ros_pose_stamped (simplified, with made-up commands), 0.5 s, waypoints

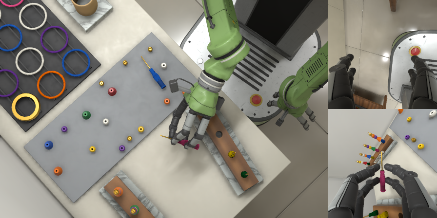R 481 3 894, 87 12 -47, -36 -50 -79, 8, tips 18 -12 147, 18 12 147, -18 13 147, -18 -13 147. L 140 239 393, -2 20 -98, 0 -98 -20, 126, tips 18 74 147, 18 -74 147, -18 -74 147, -18 74 147. Base. Camera 589 38 2146, -11 -9 -99, -59 81 0
right_pose: {position: {x: 0.4805, y: 0.0025, z: 0.8937}, orientation: {x: -0.759, y: 0.399, z: -0.420, w: 0.297}}
right_gripper: {position: 0.0079}
right_thumb: {thumb_x: 0.0184, thumb_y: -0.0120, thumb_z: 0.1467}
right_index: {index_x: 0.0184, index_y: 0.0119, index_z: 0.1466}
right_middle: {middle_x: -0.0184, middle_y: 0.0132, middle_z: 0.1468}
right_ring: {ring_x: -0.0184, ring_y: -0.0132, ring_z: 0.1472}
left_pose: {position: {x: 0.1396, y: 0.2388, z: 0.3927}, orientation: {x: -0.995, y: -0.001, z: 0.009, w: 0.103}}
left_gripper: {position: 0.1261}
left_thumb: {thumb_x: 0.0184, thumb_y: 0.0740, thumb_z: 0.1466}
left_index: {index_x: 0.0184, index_y: -0.0741, index_z: 0.1465}
left_middle: {middle_x: -0.0184, middle_y: -0.0741, middle_z: 0.1465}
left_ring: {ring_x: -0.0184, ring_y: 0.0741, ring_z: 0.1465}
base: {forward: 0.0000, left: 0.0000, turn_left: 0.000}

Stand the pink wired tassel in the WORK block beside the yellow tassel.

right_pose: {position: {x: 0.4136, y: 0.0582, z: 0.9129}, orientation: {x: -0.740, y: 0.037, z: -0.662, w: 0.114}}
right_gripper: {position: 0.0078}
right_thumb: {thumb_x: 0.0184, thumb_y: -0.0116, thumb_z: 0.1467}
right_index: {index_x: 0.0184, index_y: 0.0122, index_z: 0.1467}
right_middle: {middle_x: -0.0184, middle_y: 0.0062, middle_z: 0.1440}
right_ring: {ring_x: -0.0184, ring_y: -0.0062, ring_z: 0.1443}
base: {forward: -0.0001, left: 0.0003, turn_left: 0.000}
